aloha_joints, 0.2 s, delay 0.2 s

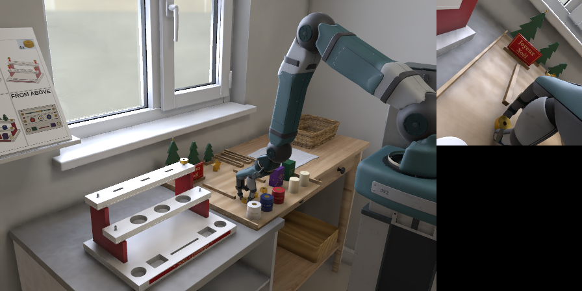R joints 97 57 116 -30 0, 15 -500 824, 0 0 -100, -12 -99 0, 10, tips 15 28 125, 15 63 126, 7 44 68. Torso joints 740. Base. Camera 935 196 1439, -70 -63 -35, -68 73 3
[1.690, 0.989, 2.021, -0.517, -0.004, 0.10, 0.015, 0.028, 0.125, 0.015, 0.063, 0.126, 0.007, 0.044, 0.068, 0.740, 0.000, 0.000, 0.000]

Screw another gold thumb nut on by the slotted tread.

[1.689, 0.836, 2.098, -0.442, -0.003, 0.00, 0.016, 0.038, 0.122, 0.016, 0.053, 0.123, 0.007, 0.044, 0.064, 0.740, 0.000, 0.000, 0.000]
